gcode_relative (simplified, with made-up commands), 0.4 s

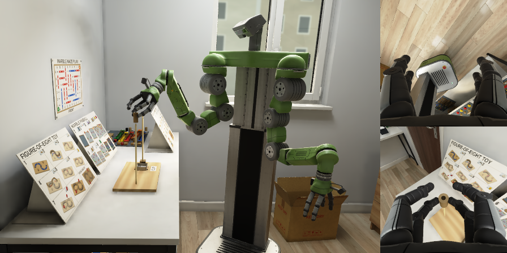R 496 -392 1132, 80 -16 -58, -19 -98 0, 35, tips 18 -26 147, 18 26 146, -18 16 149, -18 -17 149. L 246 397 751, 0 0 -100, 91 -41 0, 126, tips 18 74 147, 18 -74 147, -18 -74 147, -18 74 147. Base. Camera 1482 398 1350, -87 -45 -22, -47 88 4

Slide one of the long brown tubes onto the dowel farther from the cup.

T1 G91 G1 X-0.8 Y0.3 Z-8.1 A0.0 B0.0 C0.0 S35.5
